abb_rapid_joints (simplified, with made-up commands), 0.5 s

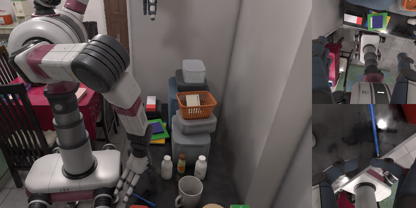R joints 114 43 11 115 80 29 20, 370 -362 47, -4 -4 -100, -70 -71 5, 21, tips 0 -20 129, 23 101 131, 0 18 131, -23 103 129. L joints 157 14 44 83 -26 -89 130, 460 113 581, 0 0 -100, 0 -100 0, 126, tips 0 76 145, 23 -74 147, 0 -74 147, -23 -74 147. Torso joints 283. Camera 370 -927 734, 9 85 -52, 99 -11 0
T_ROB_R: MoveAbsJ [114.0,42.6,11.0,115.4,79.6,29.5,20.5], v10, fine, tool0;
T_ROB_R: g_MoveTo 21.1;
T_ROB_R: Set_thumb [0.0,-20.3,128.9];
T_ROB_R: Set_index [23.0,101.0,130.7];
T_ROB_R: Set_middle [0.0,18.5,130.6];
T_ROB_R: Set_ring [-23.0,102.6,129.0];
T_ROB_L: MoveAbsJ [157.4,14.2,43.8,83.0,-25.9,-88.8,129.6], v10, fine, tool0;
T_ROB_L: g_MoveTo 126.1;
T_ROB_L: Set_thumb [0.0,75.7,144.9];
T_ROB_L: Set_index [23.0,-74.1,146.5];
T_ROB_L: Set_middle [0.0,-74.1,146.5];
T_ROB_L: Set_ring [-23.0,-74.1,146.5];
Set_torso [282.8];

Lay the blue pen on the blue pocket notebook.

T_ROB_R: MoveAbsJ [107.9,45.3,11.7,109.8,78.8,26.9,26.8], v100, fine, tool0;
T_ROB_R: Set_thumb [0.0,-20.5,128.8];
T_ROB_R: Set_index [23.0,102.5,129.0];
T_ROB_R: Set_middle [0.0,18.7,130.6];
T_ROB_R: Set_ring [-23.0,102.9,128.7];
